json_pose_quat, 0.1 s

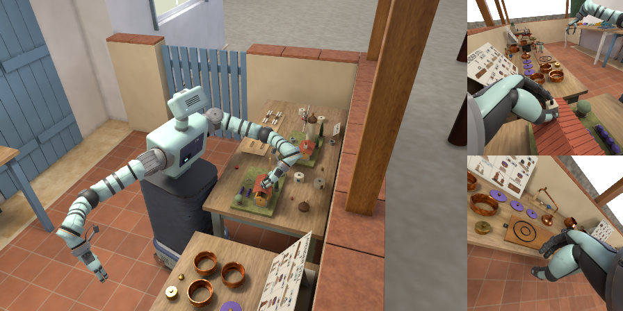R 280 -709 166, 3 6 -100, 96 -27 1, 27, tips 13 19 104, 20 59 105, 5 59 105. L 535 40 162, -60 -20 -77, -33 95 1, 13, tips 14 -22 105, 20 -48 106, 6 -47 105. Base. Camera 1118 -981 1231, -47 64 -60, 82 57 -4
{"right": {"position": [0.280, -0.709, 0.166], "rotation": [0.014, -0.797, -0.603, -0.030], "gripper": 0.027, "thumb": [0.013, 0.019, 0.104], "index": [0.020, 0.059, 0.105], "middle": [0.005, 0.059, 0.105]}, "left": {"position": [0.535, 0.040, 0.162], "rotation": [0.333, 0.158, -0.928, 0.051], "gripper": 0.013, "thumb": [0.014, -0.022, 0.105], "index": [0.020, -0.048, 0.106], "middle": [0.006, -0.047, 0.105]}, "base": [0.000, 0.000, 0.000]}

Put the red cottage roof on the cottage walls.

{"left": {"position": [0.531, 0.041, 0.136], "rotation": [0.337, 0.131, -0.932, 0.035], "gripper": 0.000, "thumb": [0.015, -0.038, 0.100], "index": [0.019, -0.043, 0.104], "middle": [0.005, -0.038, 0.101]}}
